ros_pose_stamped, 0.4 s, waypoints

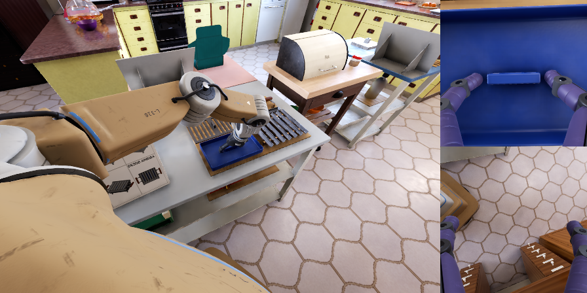R 247 -378 433, 42 11 -90, 64 -74 21, 126, tips 0 -74 146, 0 74 147. L 526 286 28, 20 35 -91, 86 -50 0, 75, tips 0 46 147, 0 -46 147. Base. Head 34 49. Camera 82 42 611, 54 37 -75, 56 -83 0
right_pose: {position: {x: 0.2467, y: -0.3782, z: 0.4329}, orientation: {x: 0.905, y: 0.362, z: 0.221, w: 0.026}}
right_gripper: {position: 0.1261}
right_thumb: {thumb_x: 0.0000, thumb_y: -0.0744, thumb_z: 0.1461}
right_index: {index_x: 0.0000, index_y: 0.0736, index_z: 0.1467}
left_pose: {position: {x: 0.5264, y: 0.2857, z: 0.0280}, orientation: {x: -0.849, y: -0.487, z: -0.179, w: 0.104}}
left_gripper: {position: 0.0751}
left_thumb: {thumb_x: 0.0000, thumb_y: 0.0459, thumb_z: 0.1465}
left_index: {index_x: 0.0000, index_y: -0.0458, index_z: 0.1467}
base: {forward: 0.0000, left: 0.0000, turn_left: 0.000}
head: {pan: 0.600, tilt: 0.850}

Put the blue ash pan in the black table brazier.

right_pose: {position: {x: 0.2471, y: -0.3780, z: 0.4330}, orientation: {x: 0.905, y: 0.362, z: 0.221, w: 0.027}}
left_pose: {position: {x: 0.5267, y: 0.2862, z: 0.0270}, orientation: {x: -0.851, y: -0.483, z: -0.180, w: 0.104}}
left_gripper: {position: 0.0496}
left_thumb: {thumb_x: 0.0000, thumb_y: 0.0344, thumb_z: 0.1466}
left_index: {index_x: 0.0000, index_y: -0.0327, index_z: 0.1462}
base: {forward: 0.0001, left: 0.0001, turn_left: -0.001}
